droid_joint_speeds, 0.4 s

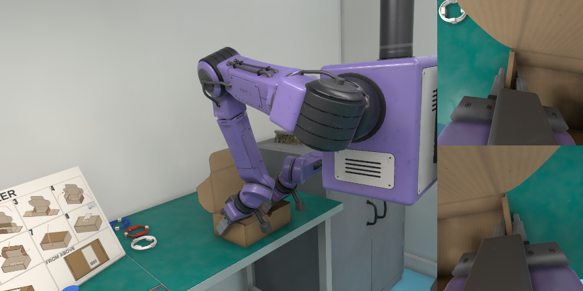R joints 46 39 96 111 -141 -95 110, 490 -119 28, 63 -10 -77, -5 -99 9, 16. L joints 112 -6 24 110 21 57 -49, 498 91 35, 67 4 -74, -4 -99 -9, 23. Torso joints 764. Base. Camera -207 752 504, 71 -67 -21, -70 -71 -9

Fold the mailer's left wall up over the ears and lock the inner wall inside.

[0.00, 0.00, 0.00, 0.01, 0.00, -0.01, 0.01, 0.87, 0.08, 0.02, 0.02, 0.07, 0.03, -0.02, -0.02, 0.77, 0.001, 0.000, 0.000, 0.000]
